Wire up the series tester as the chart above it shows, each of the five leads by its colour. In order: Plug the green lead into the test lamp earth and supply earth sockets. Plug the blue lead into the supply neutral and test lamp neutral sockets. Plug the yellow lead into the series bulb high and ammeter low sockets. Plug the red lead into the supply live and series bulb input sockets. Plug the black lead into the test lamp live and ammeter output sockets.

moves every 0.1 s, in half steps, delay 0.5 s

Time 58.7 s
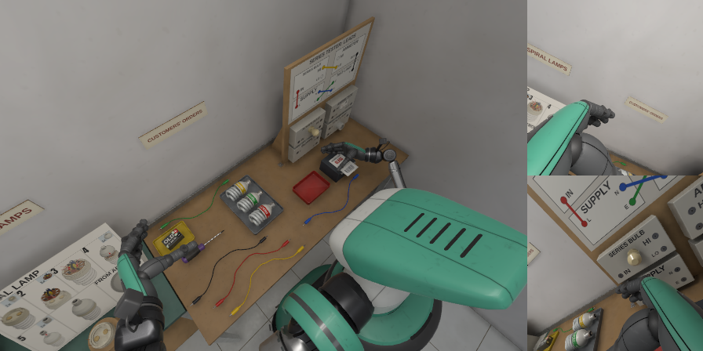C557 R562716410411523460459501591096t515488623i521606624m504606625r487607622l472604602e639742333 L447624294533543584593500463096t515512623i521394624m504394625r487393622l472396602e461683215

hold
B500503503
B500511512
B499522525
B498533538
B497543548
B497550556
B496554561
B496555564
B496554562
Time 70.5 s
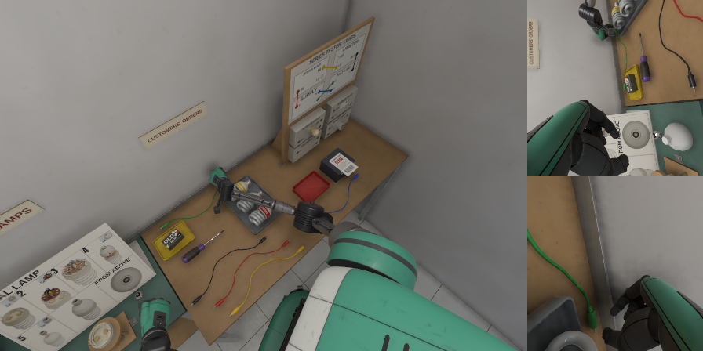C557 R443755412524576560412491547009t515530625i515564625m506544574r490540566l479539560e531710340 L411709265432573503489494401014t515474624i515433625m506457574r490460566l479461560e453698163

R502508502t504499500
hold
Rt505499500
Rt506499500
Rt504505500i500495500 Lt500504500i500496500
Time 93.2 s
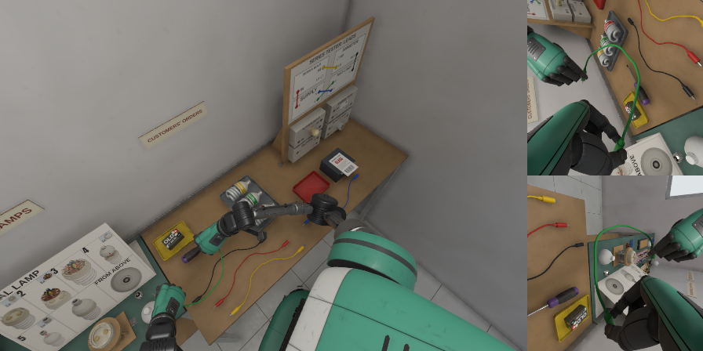C557 R445704322446569548452521415001t514536625i516559627m507545566r490542560l479541554e545708348 L420704275430569519456479413001t516465624i516443626m507455562r490457556l478458551e447692169

R500500500 B500496496
B500489489
B499480479
B499472471
B498465463
B498458456
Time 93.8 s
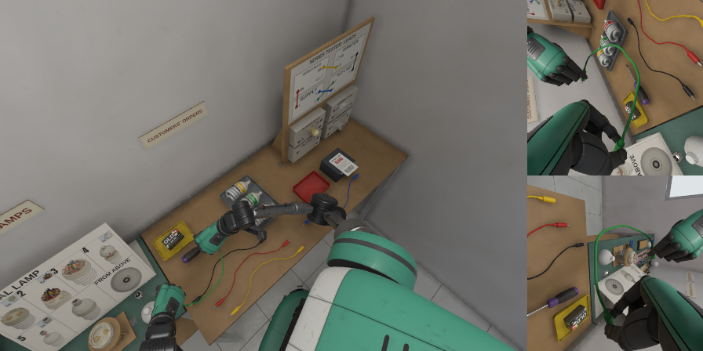C557 R445704323445569547452521415001t514536625i516559627m507545566r490542560l479541554e545708348 L420704276430569519455479413001t516465624i516443626m507455562r490457556l478458551e447692169

B497452449
B497446443
B496442439
B496438435
B495436433
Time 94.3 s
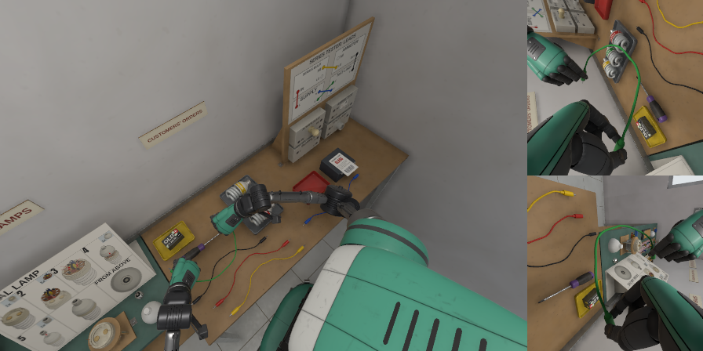C557 R462704345451569553444521420001t514536625i516559627m507545566r490542560l479541554e564708360 L432704301433569526446480418001t516465624i516443626m507455562r490457556l478458551e448692192

B495435431
B495435431
B495436432
B495438434
B496441438
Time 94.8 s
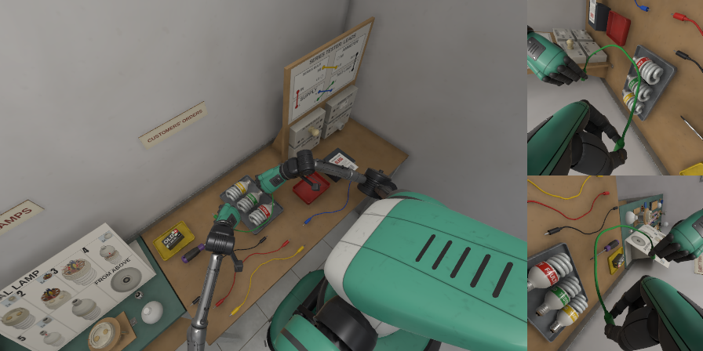C557 R503704384463569562428521434001t514536625i516559627m507545566r490542560l479541554e606708376 L464704347440569540430479431001t516465624i516443626m507455562r490457556l478458551e457692237

B497445442
B497450448
B497457454
B498464461
B499471469
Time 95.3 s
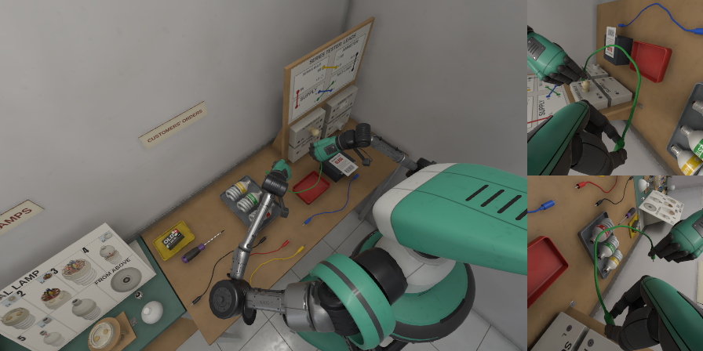C557 R555704415478569569415521452001t514536625i516559627m507545566r490542560l479541554e654708384 L510704388451569553416479449001t516465624i516443626m507455562r490457556l478458551e477692283

Rt501507498i502491498 B500478477
B500487486
hold
hold
hold
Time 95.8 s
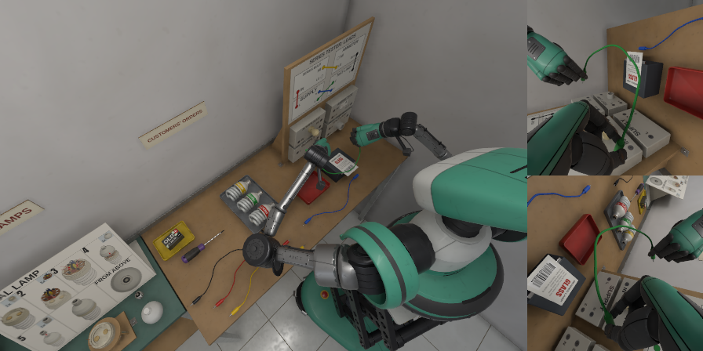C557 R594704428489569571408521466001t514536625i516559627m507545566r490542560l479541554e686708382 L544704408459569560410479462001t516465624i516443626m507455562r490457556l478458551e495692310

hold
hold
hold
hold
hold
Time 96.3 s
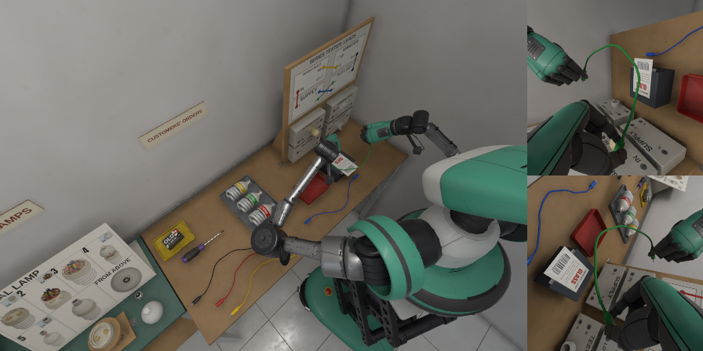C557 R599704429491569572408521468001t514536625i516558627m507545566r490542560l479541554e691708382 L549704411461569561409479465001t516465624i516443626m507455562r490457556l478458551e499692314

R495510509500496498500 L500502500
R494526523498490498500 L502506504500498498500
R488552545498482496500 L507516511500494498500t502487496i502513495
R484570564495476494500 L510522517498490496500
R479582574495472494500 L514532523497488494500
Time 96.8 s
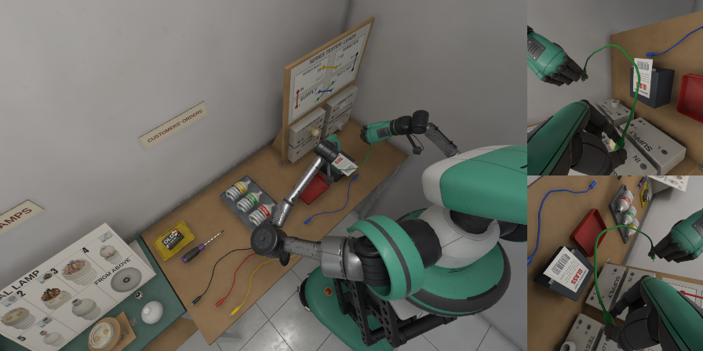C557 R599704429491569572408521468001t514536625i516558627m507545566r490542560l479541554e691708382 L550704411461569561409479465001t516465624i516443626m507455562r490457556l478458551e499692314

R479584576495472494500t502510497i501490496m500500499r500500499l500500499 L517536529497486494500
R479588576495470494500t502511497i501489496m500500498r500500498l500500498 L519542530499484494500
R477586576495470494500t502513496i501488495r499501497 L519544530499484492500
R475582577495472494500t502514495i502487495m500500498l500501498 L519546530497484492500
R471570575497476494500t502515495i503486495 L519542530497484492500
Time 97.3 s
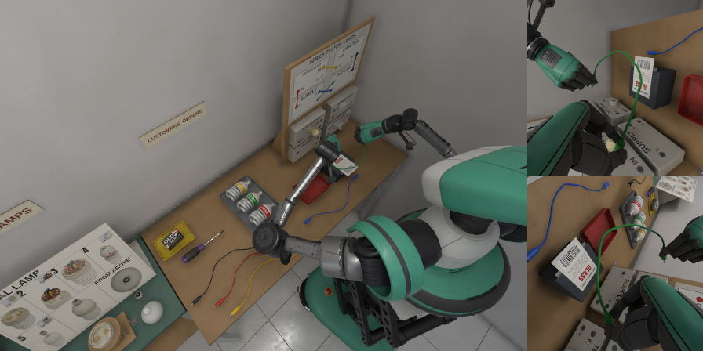C557 R595717441483572568415523454001t514536625i516558627m507545566r490542560l479541554e688708383 L551708414459571557411481460001t516465624i516443625m507455562r490457556l478458551e501695316

R466544565498484496500t502516495i503485495 L514534525499486494500
R463520552500492498500t502515495m500500499 L512526519500490496500
R467502535r500500499 L507516511500494498500
R478498522 L505510508500496498500
R491498511t502512496i501486495
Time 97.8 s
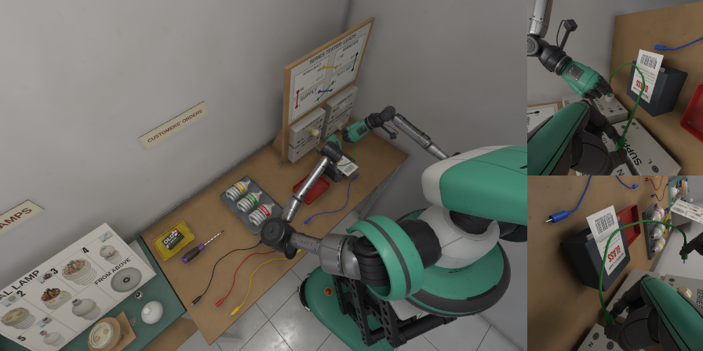C557 R589738460472576559429525434000t514536625i516558626m507545564r490543557l478541551e673705389 L556719422456575550416485448001t516465624i516443625m507455562r490457556l478458551e508701323

Rt501508498i500490497 L502502500
R500500500t501507498i500491498m500500501r500500501l500500501
Rm500500502
Rr500500502
Rm500500502l501499501
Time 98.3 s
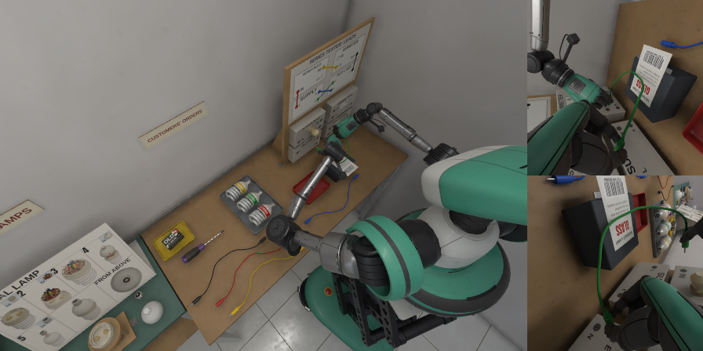C557 R583740469471576558432526432000t514537625i517558626m507545563r490543556l478542551e660699393 L557724425455576547419487443001t516465624i516443625m507455562r490457556l478458551e511704325

R498498500500498500500
R498500504500496500500
R495500509500494500500
R491502513500492500500
R489500513
R491500511500496500500
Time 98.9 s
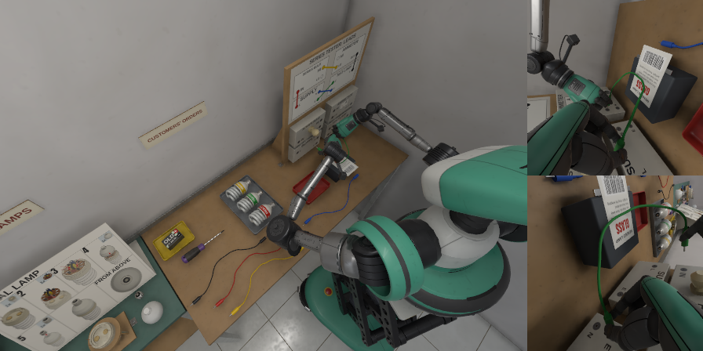C557 R583740469471576558432526432001t514536625i516558627m507545565r490542558l478541552e660699393 L557724425455576547419487443001t516465624i516443625m507455562r490457556l478458551e511704325

hold
hold
Rt499510497i502490496 Lt500487496
Rt499508497i502491497m500500499
Rt499509497
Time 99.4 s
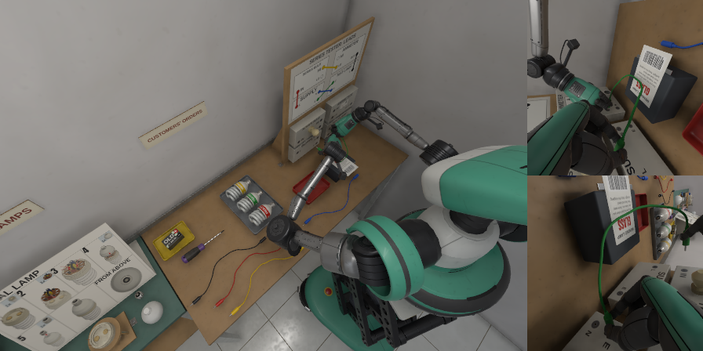C557 R581741472468576557435526429001t514536625i516558627m507545566r490542558l478541553e654695394 L557724425455576547419487443001t516465624i516443625m507455562r490457556l478458551e511704325

R498500502
Rt499508498m500500501
R496500504t499509498
R494500505t499510497i501489496m499500500
R492500505t499511496i501488496m500500498r500500499l500501499
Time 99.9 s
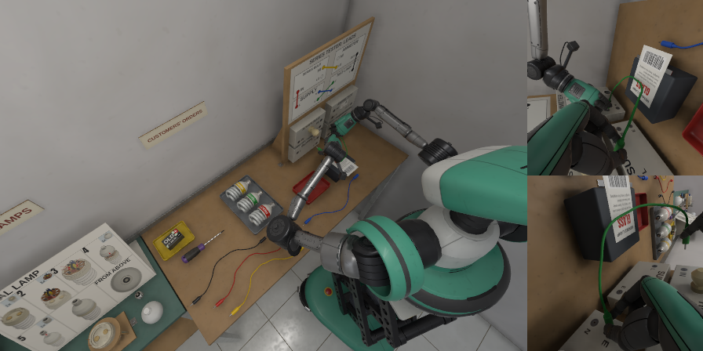C557 R581741472468576557436526428001t515536625i516558626m507545565r490542558l478541553e654694395 L557724425455576547419487443001t515465624i516443625m507455562r490457556l478458551e511704325

R492500505t499512496i502486495r500500498
R493498507t499513496i503485495m500500498l500501499
Rt498514495i503484494r500501499
Rr500501499l500500499
Rm500500499
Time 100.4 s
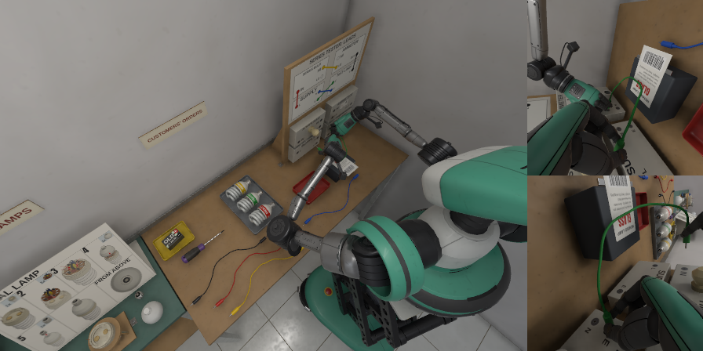C557 R580741473468576556435526428000t515536625i516558626m506545566r490542558l478541553e652693395 L558724425455576547419487443001t515465624i516443625m507455562r490457556l478458551e511704325

hold
hold
Rt499507498i501492498
Rt500500501i500499500
Rt500499500i500501500
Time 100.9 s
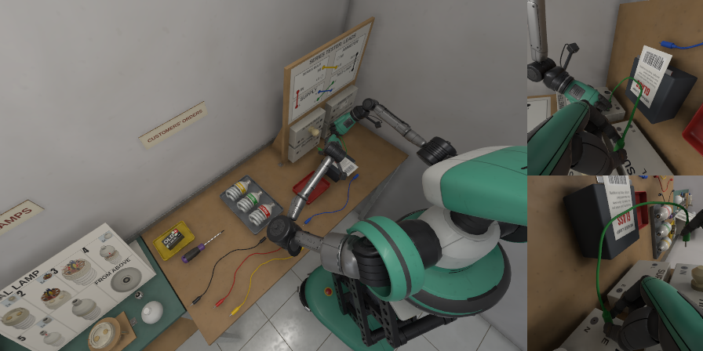C557 R580741473468576556435526428000t516537624i517558626m506545563r490543556l478542551e651692395 L558724424455576547419487443001t515465624i516443625m507455562r490457556l478458551e511704325

Rt500498500i500501500
Rt500496499i500504499m500500502r500499502l500500501
R500500498t499494500i499506499m500500504
Rm500499504r500498506l501498505
Ri498502500m500499507r500499503l501499503
Ri499500500m500500504r500497504l501498505
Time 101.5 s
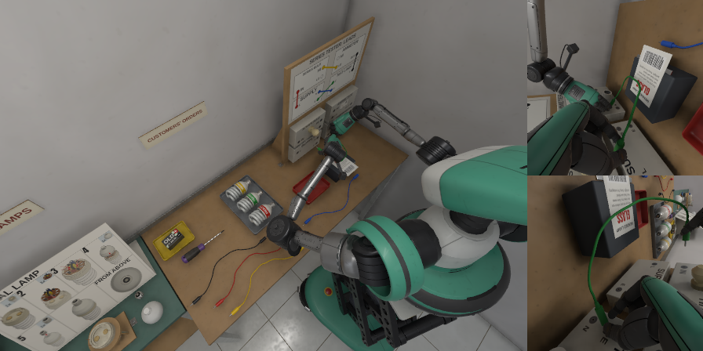C557 R579741474468576557436526428001t516536625i517559626m506545563r490543556l478542551e651692395 L557724425455576547419487443001t515465624i516443625m507455562r490457556l478458551e511704325

Rm500501504r500498503l501499504
R502500498m500500502r500499503l501499504
R506498495m500500502r500500502
R509498491m500500502l500500501
R515496487502502502500r500501501
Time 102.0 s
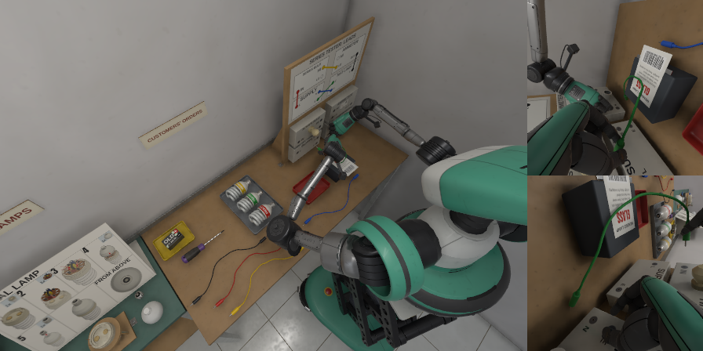C557 R579741474468576557436526428009t516530625i515564626m507544570r490541561l478540555e651692395 L557724425455576547419487443001t515465624i516443625m507455562r490457556l478458551e511704325

R522496480504506504500m500500502r500501501
R530496473507508505500
R532496475509510509500r500500501
R533500487509512511500
R528504501509512509500
